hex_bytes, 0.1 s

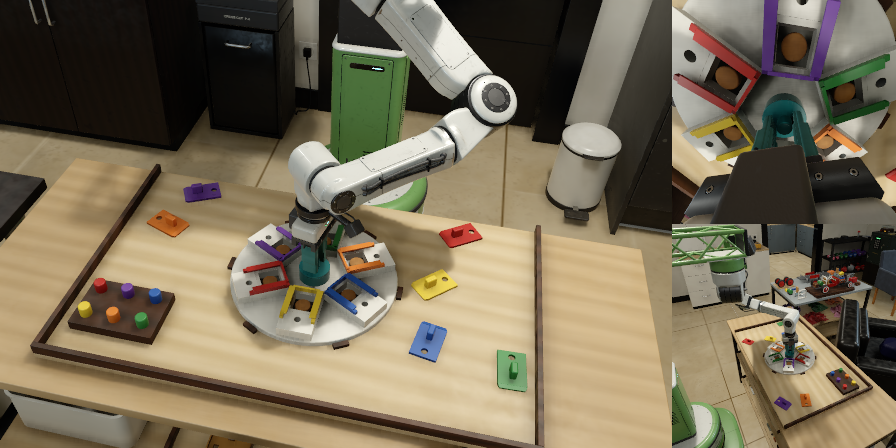R -17 920 904, 0 100 0, 41 0 91, 25. Base. Camera 986, 2 67 74, 100 -3 0

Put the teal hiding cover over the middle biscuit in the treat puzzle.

800800800800800800A4D800800800
